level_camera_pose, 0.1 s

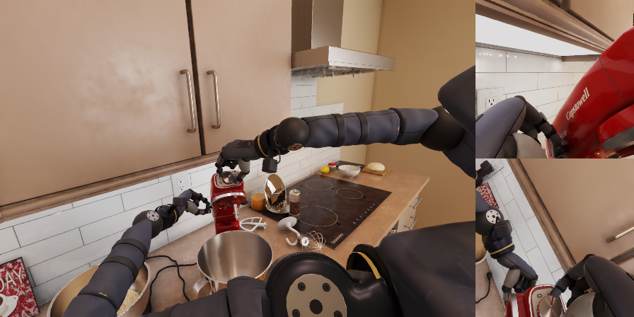R -37 217 581, -28 85 44, -89 -41 21, 16, tips 15 25 124, 15 68 125, 7 43 67, -9 40 59, -21 40 53. L -123 356 673, 66 58 47, 17 50 -85, 6, tips 15 -32 124, 16 -60 125, 6 -45 63, -10 -43 56, -22 -42 51. Camera 650, -2 28 96, 100 5 0
R491554395472585544411459521016t500500500i500500500m500500500r500500500l500500500 L469589418566558547517550415006t500500500i500500500m500500500r500500500l500500500

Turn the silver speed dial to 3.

R491554395463583542423447536001t501511498i501491497m500500498r500501499l500500499 L469589418566558547517550415000t501488496i502512496l501501500
